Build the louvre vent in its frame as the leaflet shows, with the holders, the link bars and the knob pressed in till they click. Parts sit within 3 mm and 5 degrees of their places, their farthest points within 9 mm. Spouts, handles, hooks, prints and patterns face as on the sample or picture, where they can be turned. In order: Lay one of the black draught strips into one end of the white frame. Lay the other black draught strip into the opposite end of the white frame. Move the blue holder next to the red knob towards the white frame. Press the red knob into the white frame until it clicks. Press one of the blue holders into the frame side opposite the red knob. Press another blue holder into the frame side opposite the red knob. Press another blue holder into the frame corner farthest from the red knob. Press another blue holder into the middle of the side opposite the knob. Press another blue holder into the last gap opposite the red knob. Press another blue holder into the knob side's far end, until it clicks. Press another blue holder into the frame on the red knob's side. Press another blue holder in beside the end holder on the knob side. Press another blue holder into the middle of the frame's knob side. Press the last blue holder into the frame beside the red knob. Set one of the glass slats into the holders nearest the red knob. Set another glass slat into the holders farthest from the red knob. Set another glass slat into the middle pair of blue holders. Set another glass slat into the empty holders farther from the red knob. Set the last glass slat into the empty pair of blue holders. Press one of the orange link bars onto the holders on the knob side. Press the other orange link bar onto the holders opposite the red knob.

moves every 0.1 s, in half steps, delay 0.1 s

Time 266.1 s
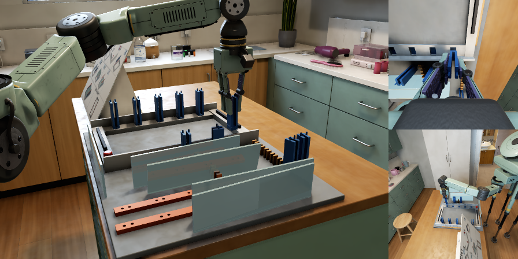C521 R524571467500600500593500536018e435525462

R500528500
R500526500
R500522500
R500518500
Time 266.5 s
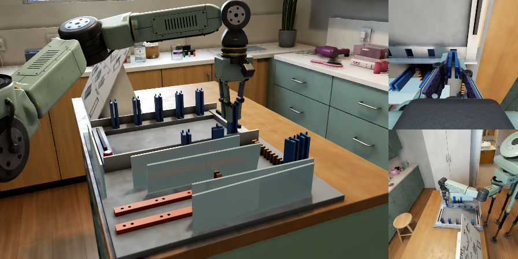C521 R524577467499600500593501536018e435528462

R500516500
R500514500
R500514500
R500518500
